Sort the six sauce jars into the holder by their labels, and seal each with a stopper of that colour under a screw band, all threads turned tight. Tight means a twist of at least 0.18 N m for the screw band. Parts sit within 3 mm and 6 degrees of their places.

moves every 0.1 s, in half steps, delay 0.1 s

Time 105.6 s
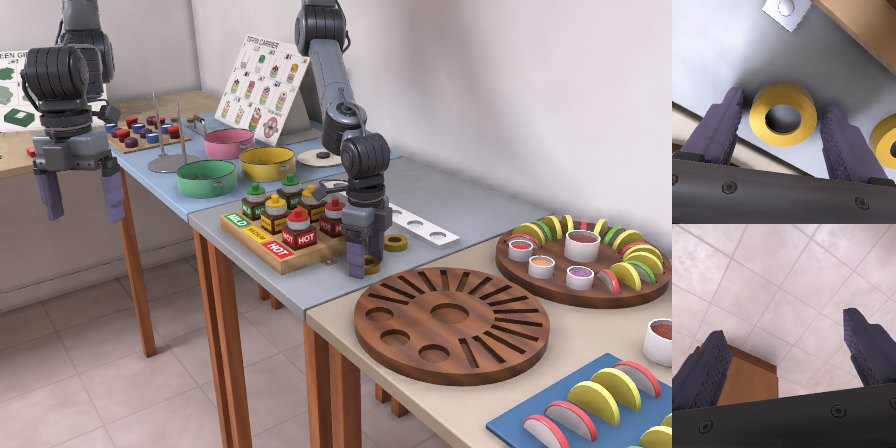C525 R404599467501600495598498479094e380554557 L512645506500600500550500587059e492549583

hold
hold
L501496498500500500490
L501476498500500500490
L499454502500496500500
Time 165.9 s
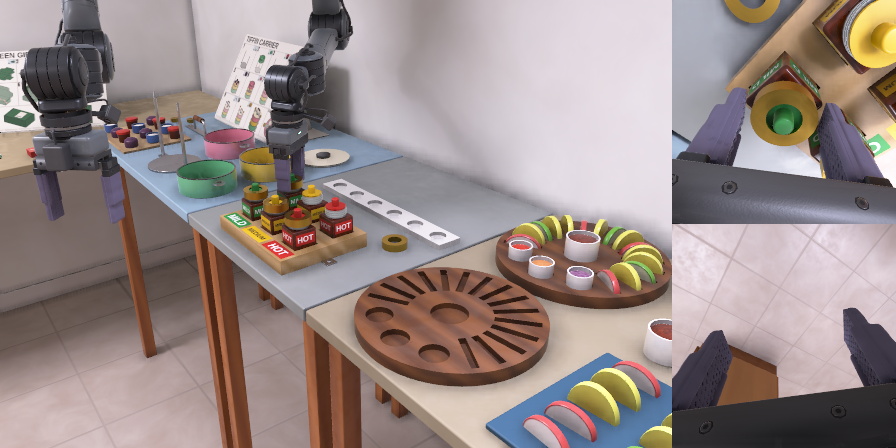C525 R404599467501600495598498479094e380554557 L474626567500600501483501401061e497557653

L502500501500398500500
L500500500500398500500
L500500500500400500500
L502500501501410498500
L498500499501426498500
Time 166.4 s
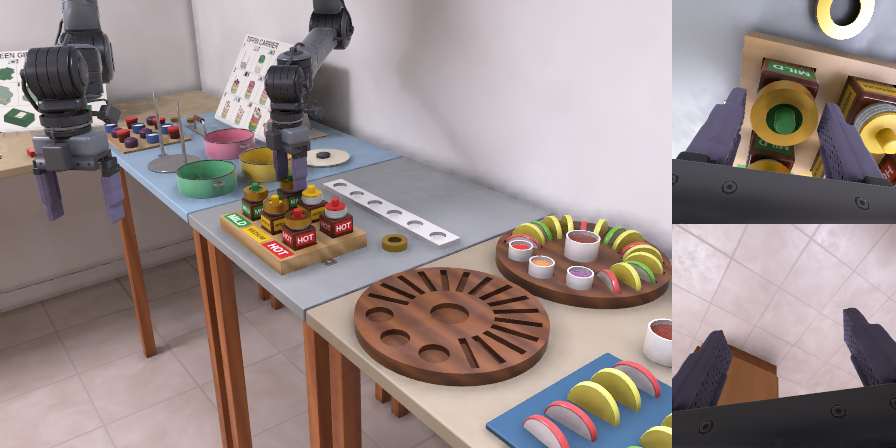C525 R404599467501600495598498479094e380554557 L474626567500600500572500431061e497557653

L500500497500456500500
L500500500
hold
L500500500498502499477
hold
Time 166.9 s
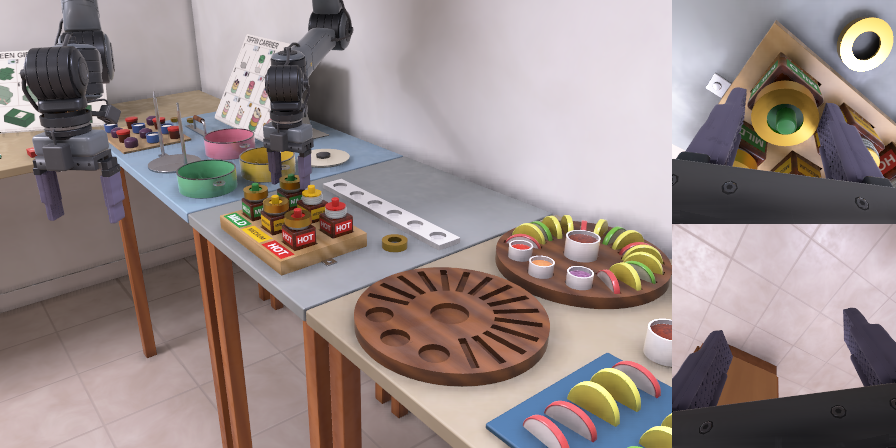C525 R404599467501600495598498479094e380554557 L474626567500600500588500453061e497557653

L500500500500500500500
L500500500
hold
hold
L500500500500506500490
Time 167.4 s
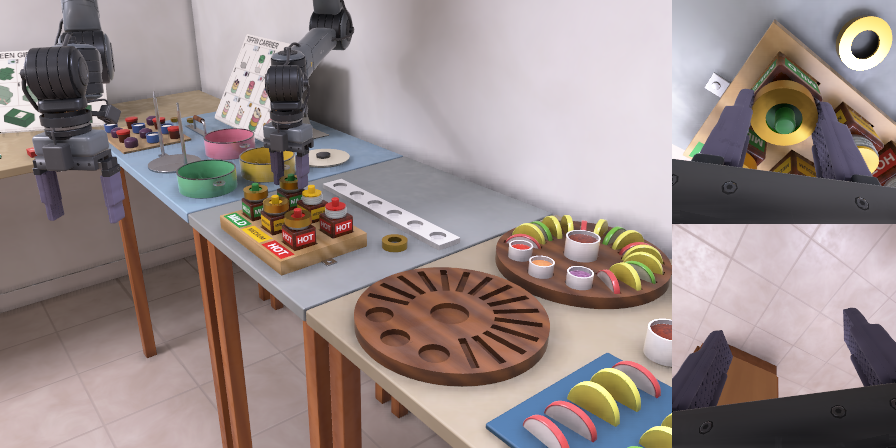C525 R404599467501600495598498479094e380554557 L474626567500600500588500453049e497557653

L500500500500534500490
L500500500500568500500
L500500500500590500500
L500500500500602500500
L500500500500608500500
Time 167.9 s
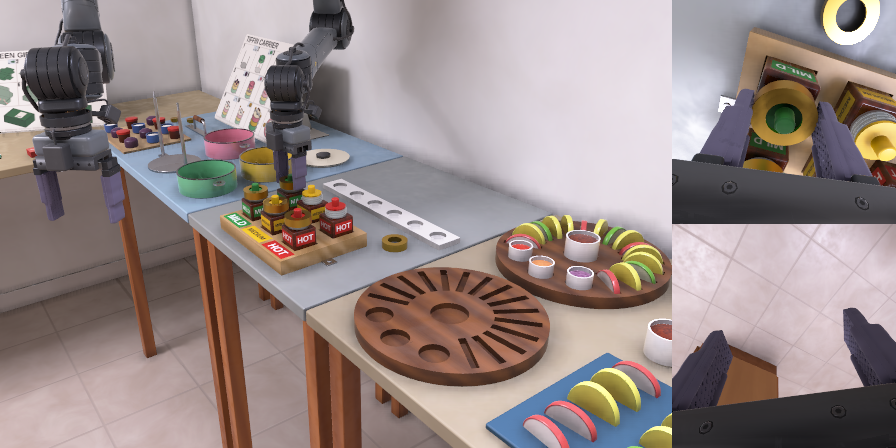C525 R404599467501600495598498479094e380554557 L474626567500600500550500413049e497557653

L500502500500608500500
L500502500500606500500
L500502500500606500500
L500502500500608500500e502502494
L500502500500608500500
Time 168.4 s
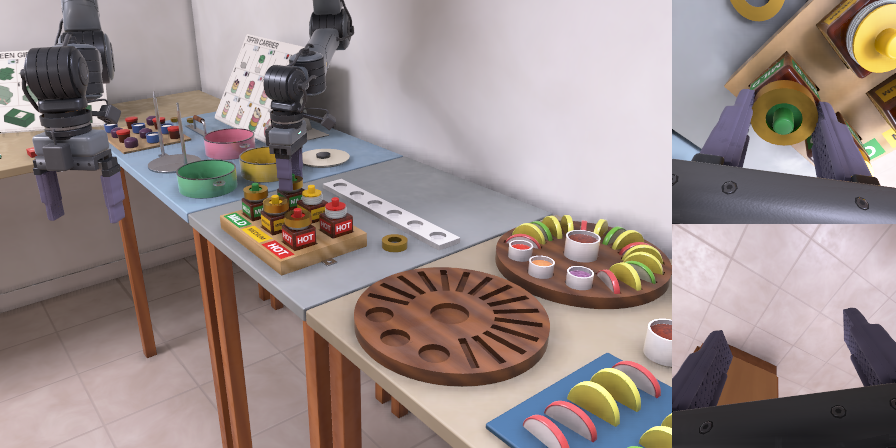C525 R404599467501600495598498479094e380554557 L474626567500600500450500413049e496558652

L500502500500608500500
L498502499500606500500
L498502499500606500500
L498502499499606502500
L498502499499602502500
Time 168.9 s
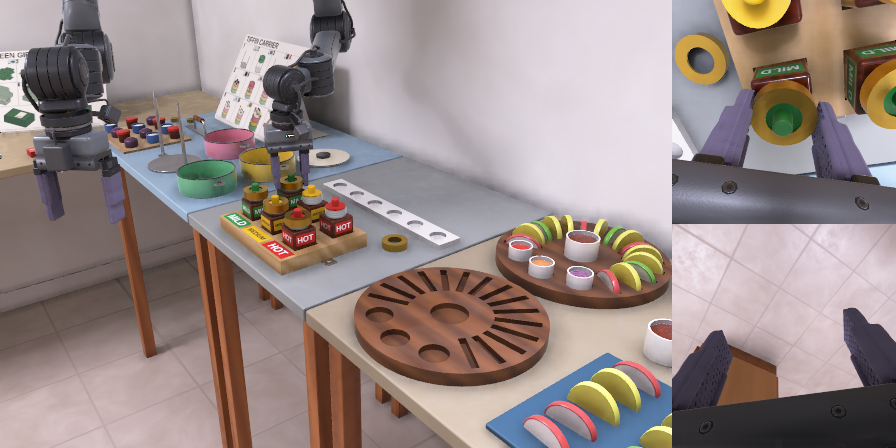C525 R404599467501600495598498479094e380554557 L474627567500600501400500498049e497559646

L498502499500592500500
L498502499500576500490
L500500500500554500490e504502488
L499500502502530501490
hold
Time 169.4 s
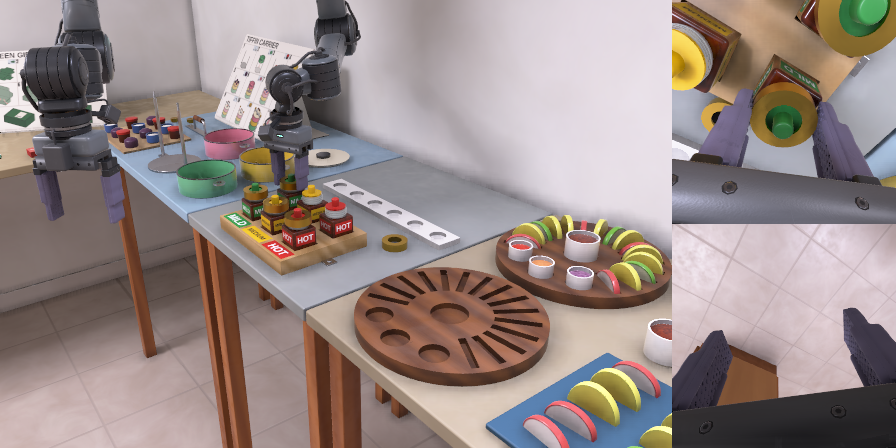C525 R404599467501600495598498479094e380554557 L474627567500600500422500562051e499560642

L498500499500504500500
hold
hold
hold
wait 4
L500502500500520500500
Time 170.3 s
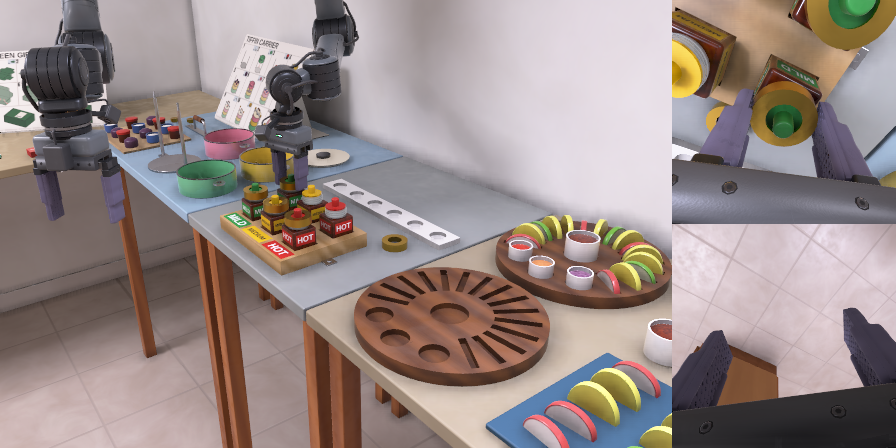C525 R404599467501600495598497479094e380554557 L474627567500600500423500564050e498560641

L500502500500536500500
L500500500500526500500e504498498
L500500500500510500500
hold
hold
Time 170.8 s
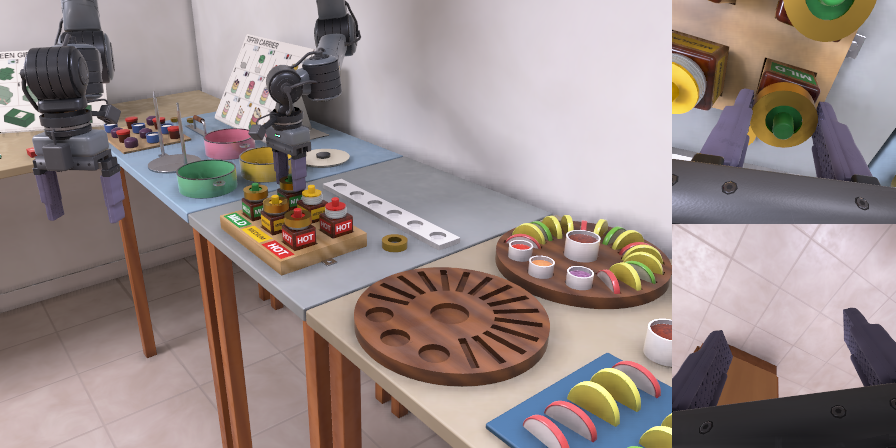C525 R404599467501600495598498479094e380554557 L474627567500600500435500576049e500560641

L500500500500502500516
hold
hold
hold
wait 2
L500494500500488500500
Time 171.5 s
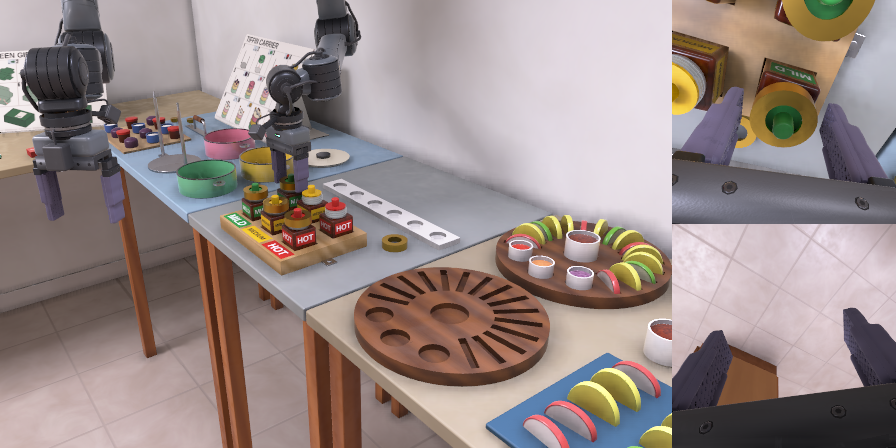C525 R404599467501600495598498479094e380554557 L474627567500600500436500576066e500560641

L500482500500466500500
L499472502500442500500
L500462500500422500500
L512464501500410500500
L528474506500406500500
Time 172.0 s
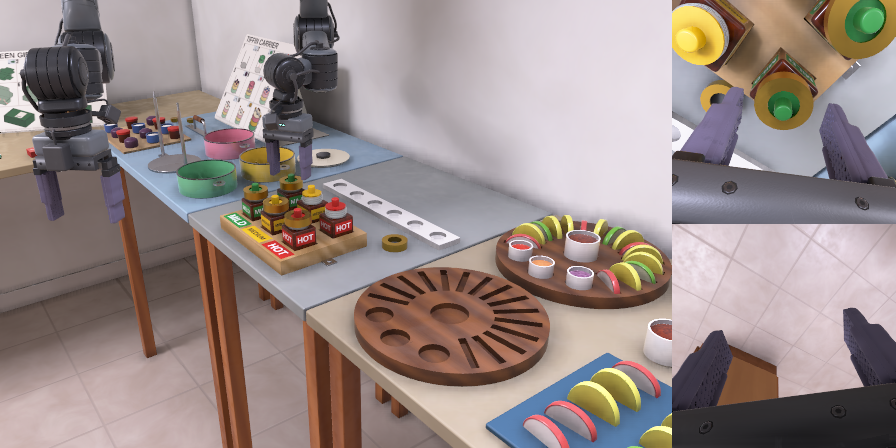C525 R404599467501600495598498479094e380554557 L474619567499600500404499527066e483559648

L544486507501404498500
L547496507501402498500
L547502507500402497500
L549508508500402497500
L545516506500402500500
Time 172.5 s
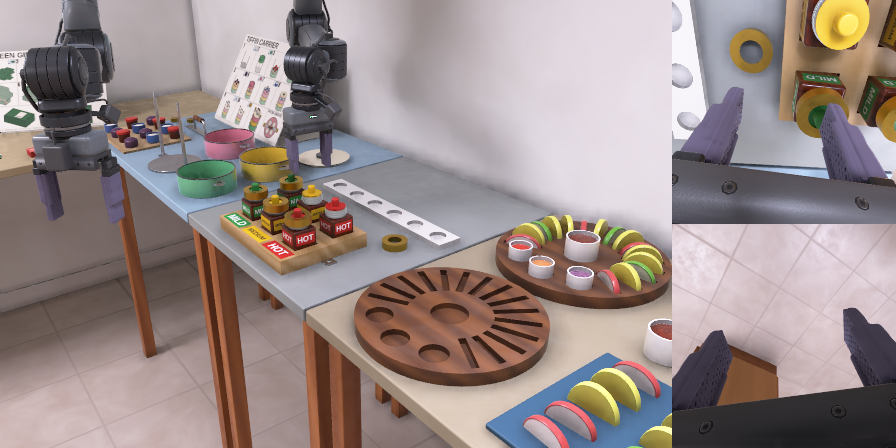C525 R404599467502600495598497479094e380554557 L487618569500600501422501437066e483557654

L538526505500402500500
L528536506498400499500
L522542504500400497500
L518544503501402498500
L510546500500404500500
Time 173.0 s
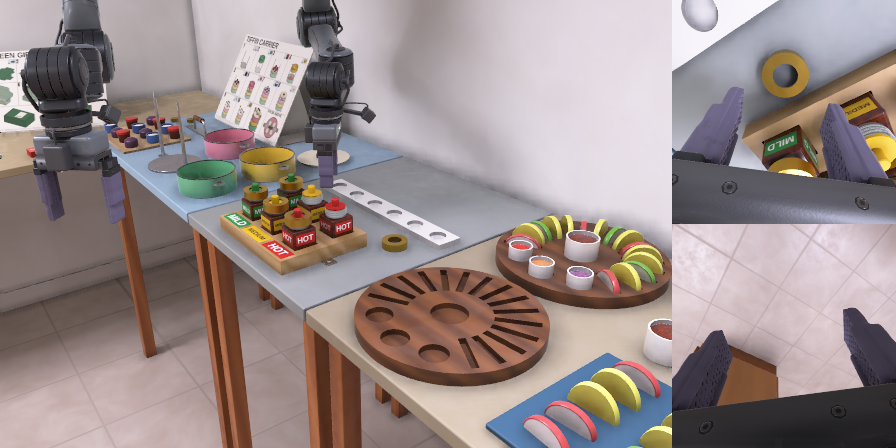C525 R404599467501600495598497479094e380554557 L495628570500600501507501400066e489556657

L504542501498414499500
L502532501498430499500
L502520501500454500500
L500510500500482500500
hold
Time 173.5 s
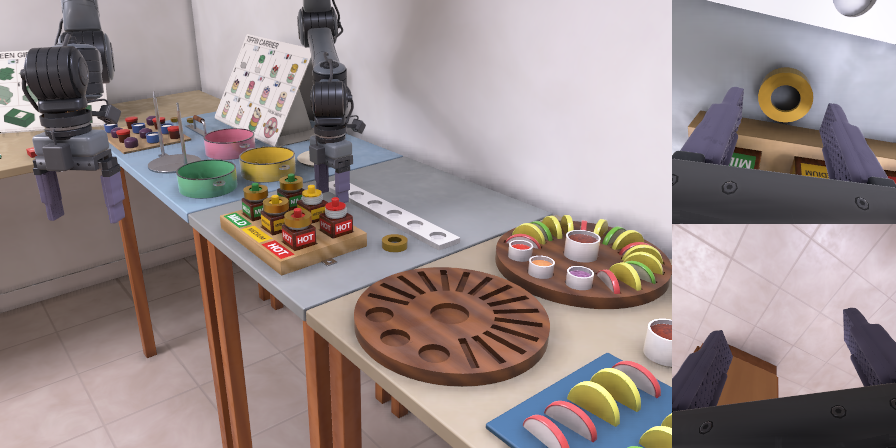C525 R404599467501600495598498479094e380554557 L496636571500600500559500419066e488556657

L500498500500500500500
hold
L500506500
L500520497e497502493
L500528497e499504492
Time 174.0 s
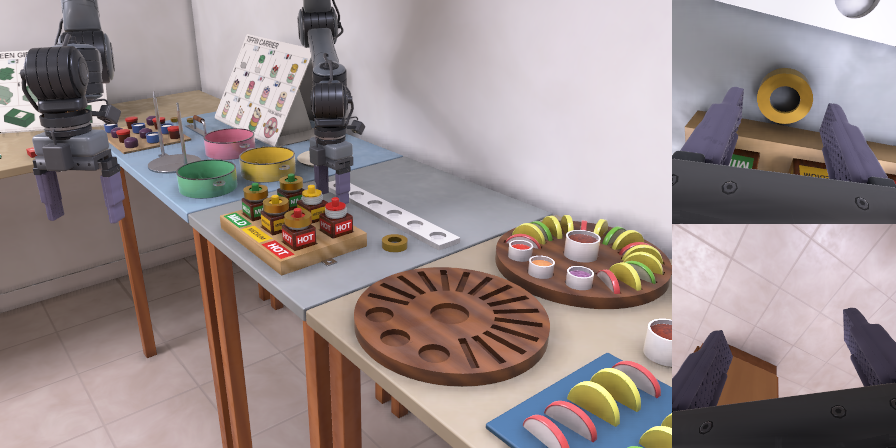C525 R404599467501600495598497479094e380554557 L496638570500600500559500419066e488556656

L498528499e501504491
L500526500e502502494
L500522500
L500514500500500500472
L500506500
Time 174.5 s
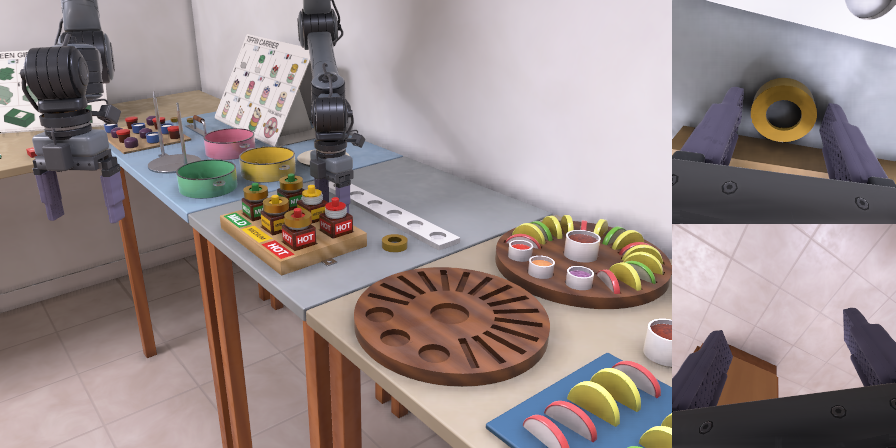C525 R404599467501600495598498479094e380554557 L496644570500600500559501419066e489557654

hold
hold
hold
hold
hold
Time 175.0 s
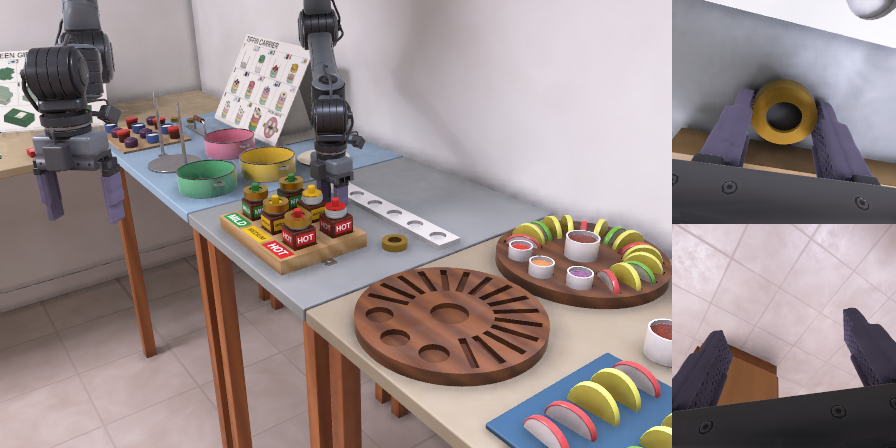C525 R404599467501600495598498479094e380554557 L496644570500600500559500419049e489557654

hold
L500486500500496500500
L500462500500490500500
L500450500500466500500
L498452499500426500500
L497458498501400498500
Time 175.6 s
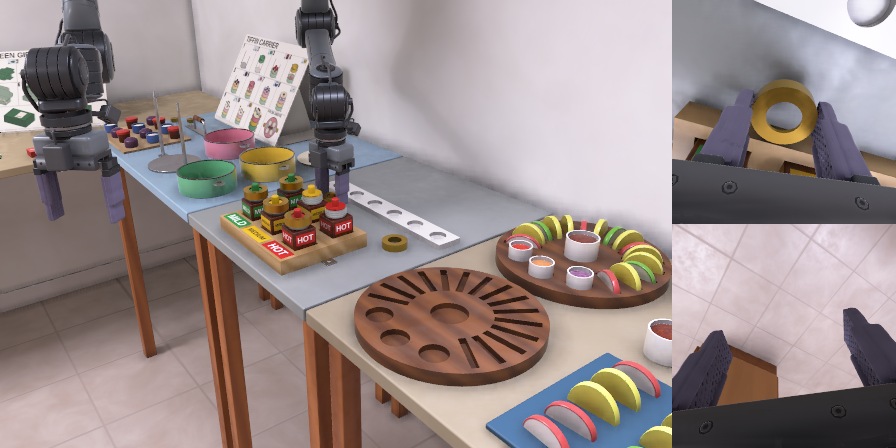C525 R404599467501600495598497479094e380554557 L496635570500600500580500441049e485556657

L498462496501392498500
L500464493500392500500
L497464493500392500500
L494466491501390498500
L497468488501390498500
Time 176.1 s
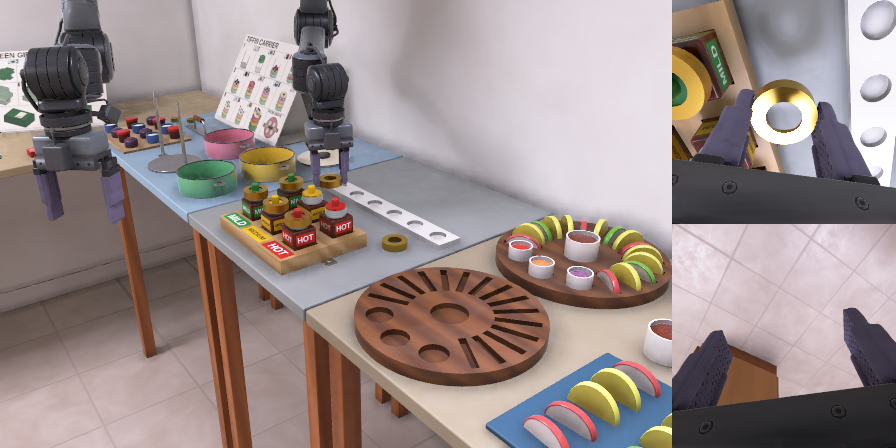C525 R404599467501600495598498479094e380554557 L495625568500600500591500541049e489557655

L495470484500390500500
L491472481500390500500
L488474479500390500500
L489478475500390500500e560506442
L487484473502392501500e549504439
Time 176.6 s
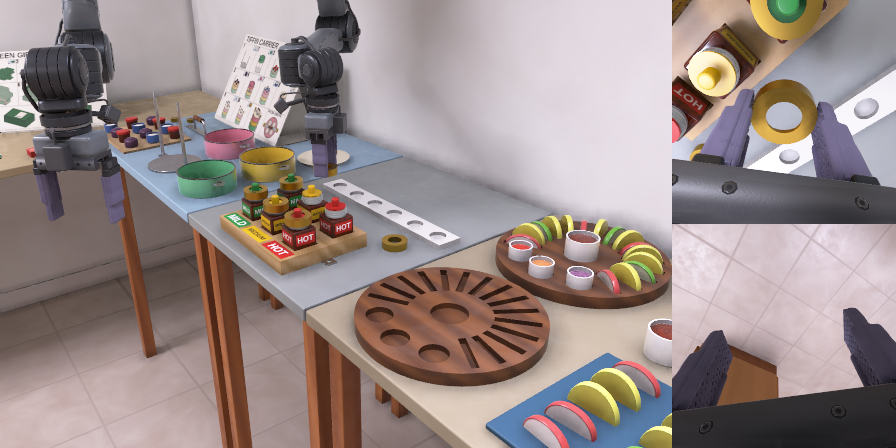C525 R404599467501600495598498479094e380554557 L492617563500600500509500600049e504559643

L487488471502394501500e529502450
L485490469500394500500e511502464
L485494469500394500500e501502471
L485496469500394500500e494504471
L484498468500392500500e488504472
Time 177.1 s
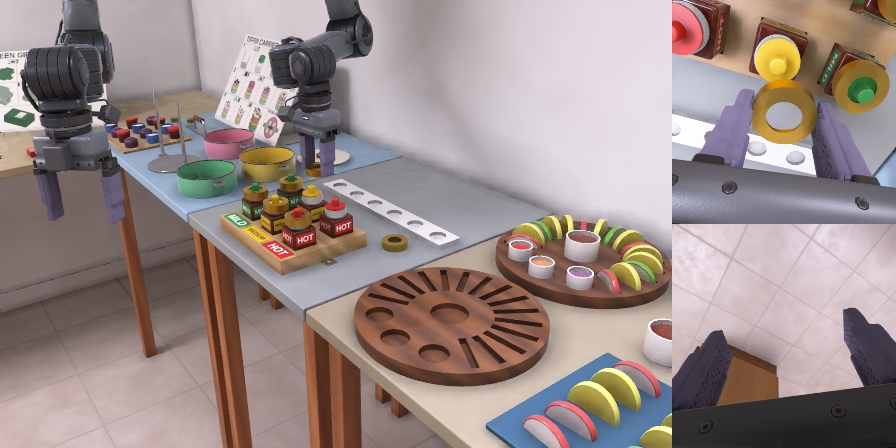C525 R404599467501600495598498479094e380554557 L488615554500600501420499560049e507560632

L486502472498398499500e483504475
L490510480498416499500e480504483
L494510488500442500500e480504490
L498506496500470500500
hold
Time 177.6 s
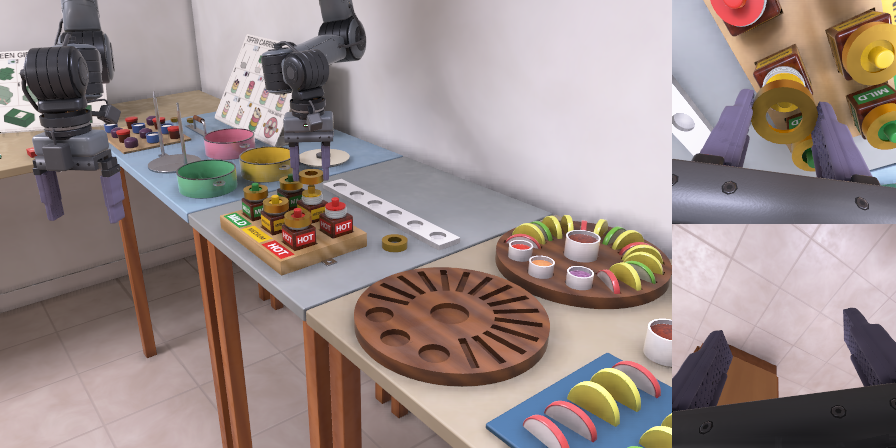C525 R404599467501600495598498479094e380554557 L486616550500600500400500497049e503560628

hold
hold
L500516500
L500530500
L498532499
L500526500
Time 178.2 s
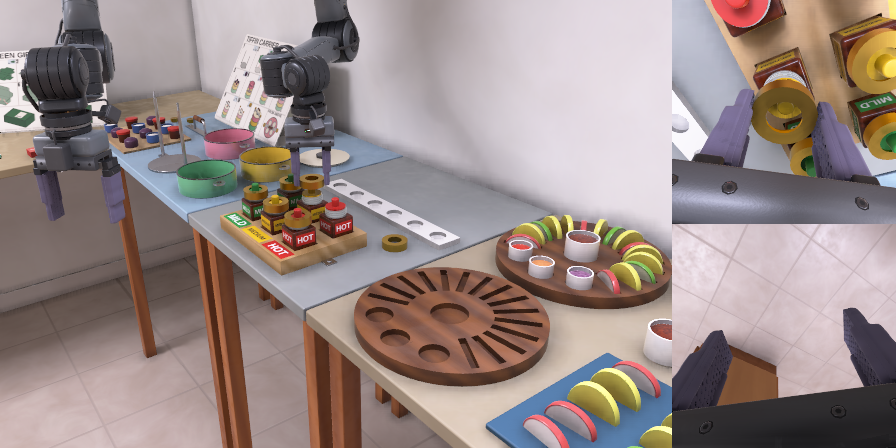C525 R404599467501600495598498479094e380554557 L486621550500600500400500496049e495561629

L500520500
L500518500500506500500
L500510500500534500500
L502506501500568500500
L500506500500590500500
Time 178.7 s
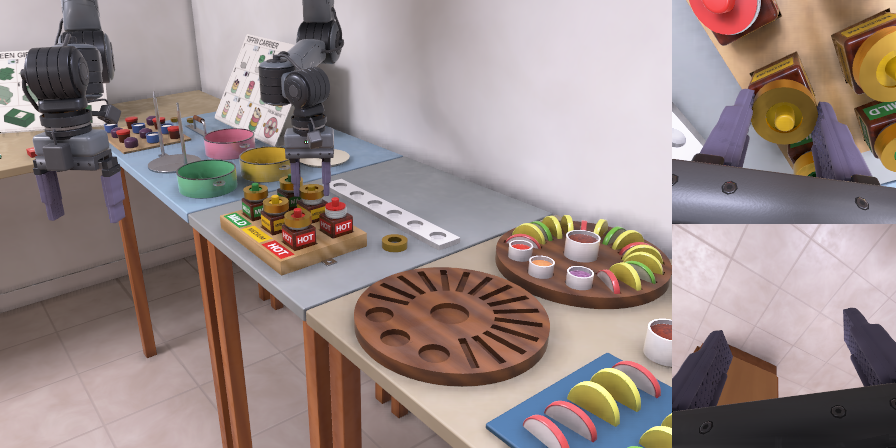C525 R404599467501600495598497479094e380554557 L486625550500600500401500515049e490561632

L500506500500602500500
L500504500500608500500
L500504500500610500500
L500504500500608500500
L500504500500608500500
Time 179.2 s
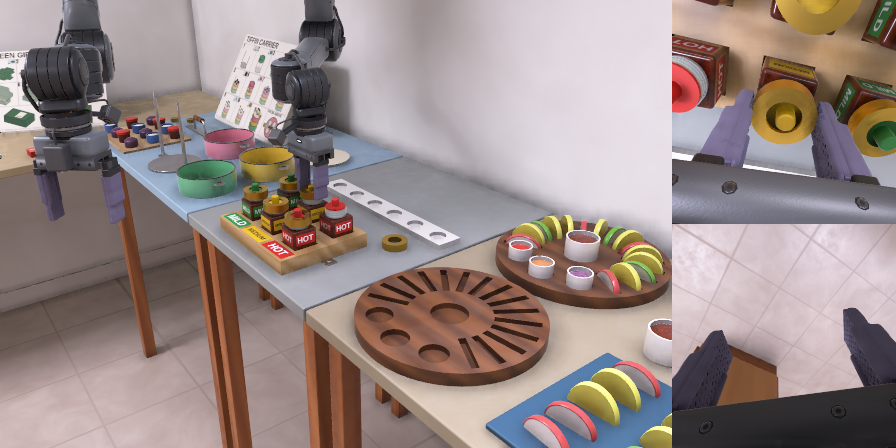C525 R404599467502600495598497479094e380554557 L486625549500600500457500590049e491561637

L500504500500608500500
L500504500500608500500
L498504499500610500500
L498504499500608500500
L497504500500608500500
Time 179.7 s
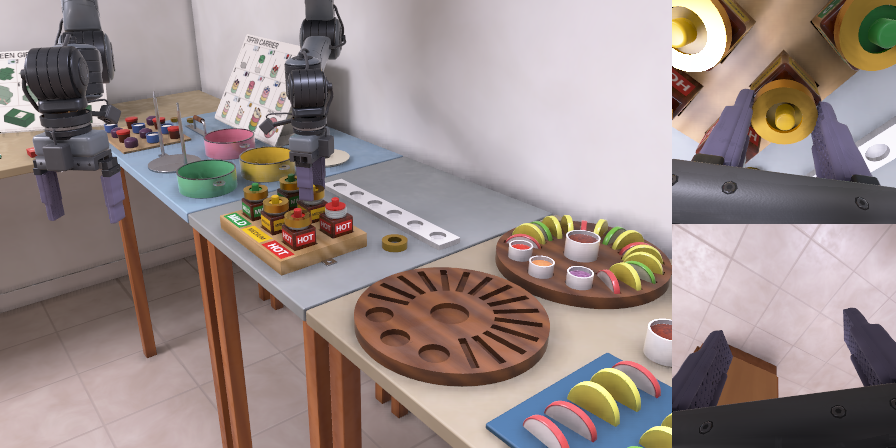C525 R404599467502600495598497479094e380554557 L486625549500600500556500583049e491560639

L499504502500610500500
L499504502500610500500
L499504502500608500500
L499504502500608500500
L499504502500608500500
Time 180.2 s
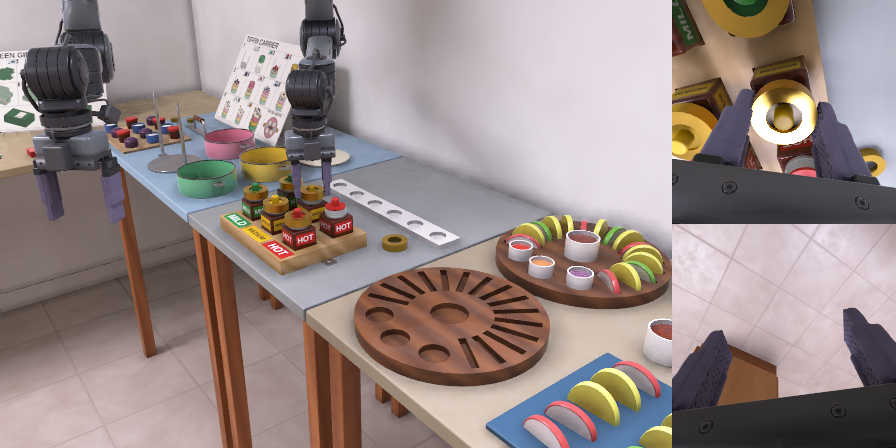C525 R404599467501600495598497479094e380554557 L486625549500600500600500495049e490561638

L499504502500610500500
L499504502500610500500
L499504502500608500500
L499504502500608500500
L499504502500608500500
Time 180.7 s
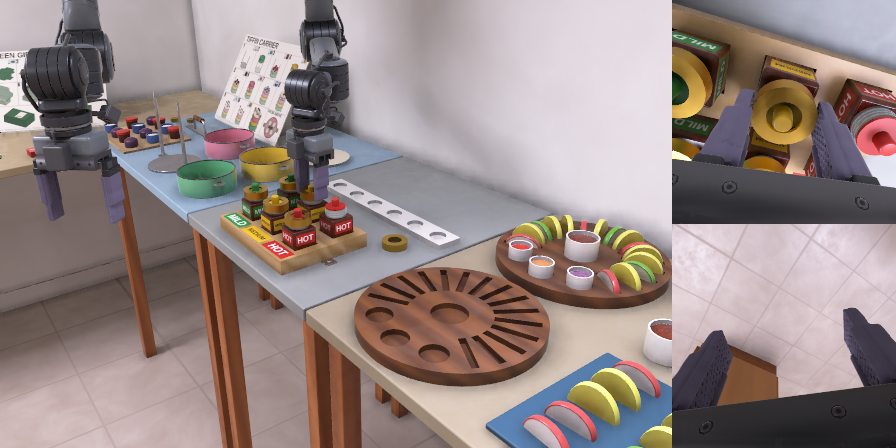C525 R404599467501600495598497479094e380554557 L486625549500600500547500412049e491561634

L499504502500610500500e510502465
L499504502500610500500
L499504502500608500500e508500486
L500502500500608500500e506498499
L500502500500608500500e506498499
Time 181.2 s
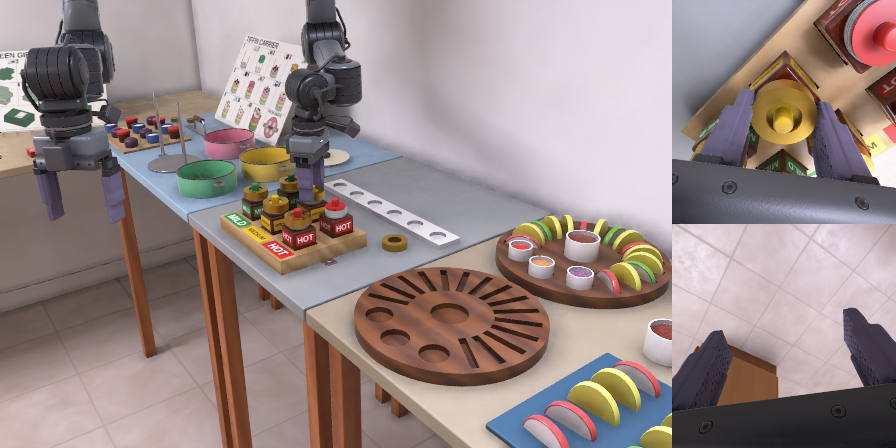C525 R404599467501600495598497479094e380554557 L486626550500600500449500414049e492561629

L500502500500608500500e504500501
L500502500500608500500e503500502
L500502500500608500500e502500501
L500502500500606500500e504500498
L500502500500596500500e505500496
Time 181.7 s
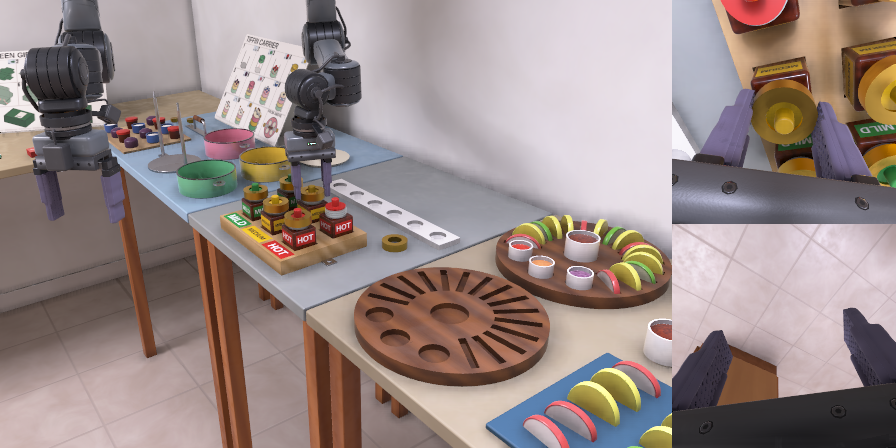C525 R404599467501600495598497479094e380554557 L486626550500600500400500500049e492561629

L500502500500582500512e505500496
L500502500500548500500
L500502500500516500500
hold
hold
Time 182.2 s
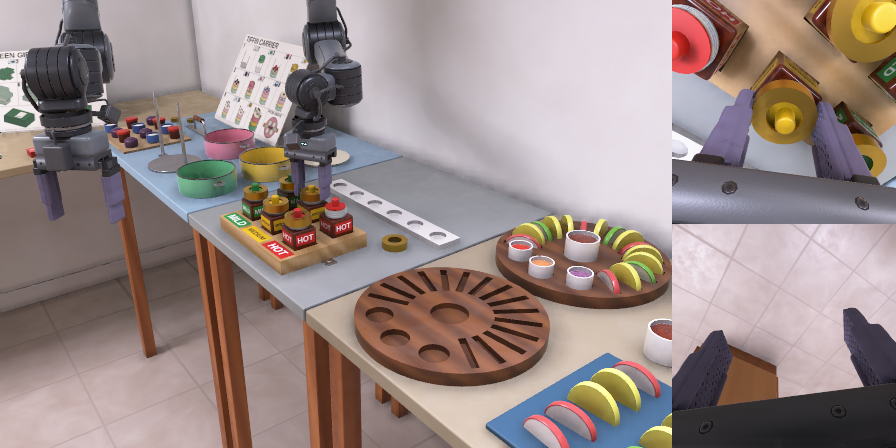C525 R404599467501600495598498479094e380554557 L486626550500600500412500547059e493561628

hold
L500500500500494500500
L500500500500466500500
L500500500500436500500
L500500500500414500500
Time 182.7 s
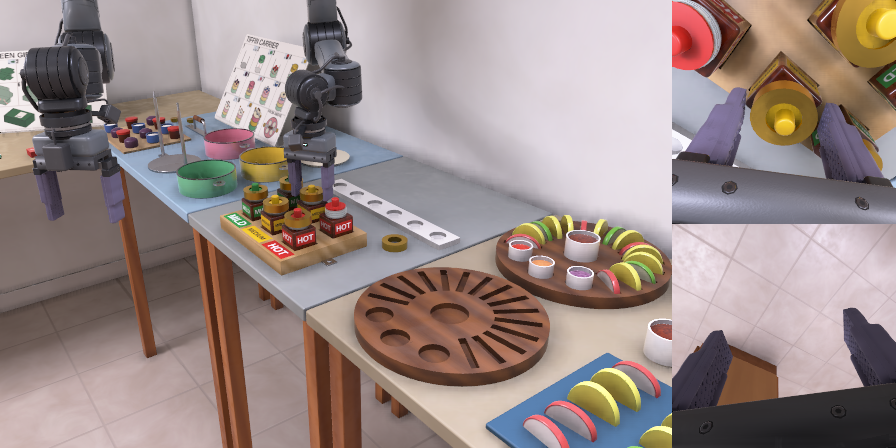C525 R404599467501600495598498479094e380554557 L486626550500600500405500531061e492561630

L500500500500402500500
L499500502500400500500
L500498500498400499500
L500500500500400497500
L500500500501398498500
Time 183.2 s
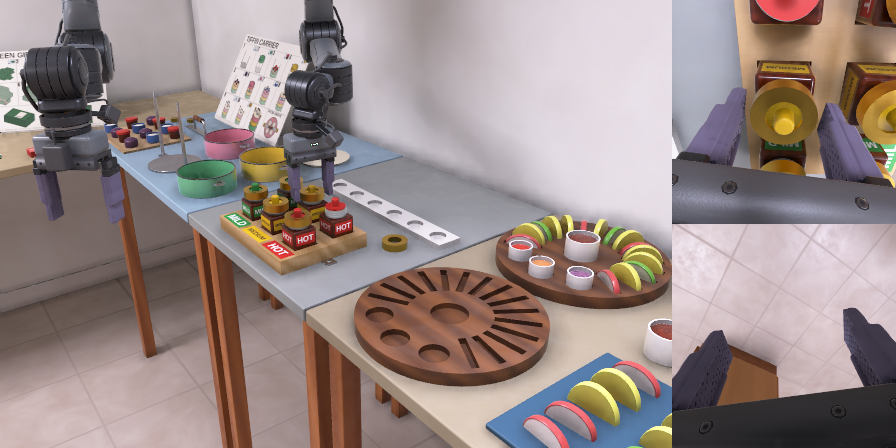C525 R404599467501600495598498479094e380554557 L486626550500600500419500441061e491561636

L500500500500398500500
L498500499500400500500
L500500500500398500500
L500500500498398499500
L500500500500400497500
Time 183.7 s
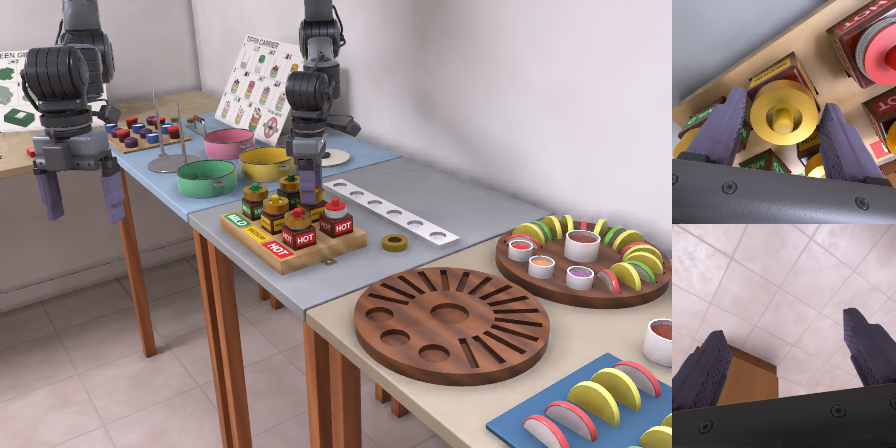C525 R404599467501600495598498479094e380554557 L486626550499600500505500400061e490561639

L500500500500400500500
L501500498500398500500
L500500500500400500500
L501500498500410500500
L500500500500424500500
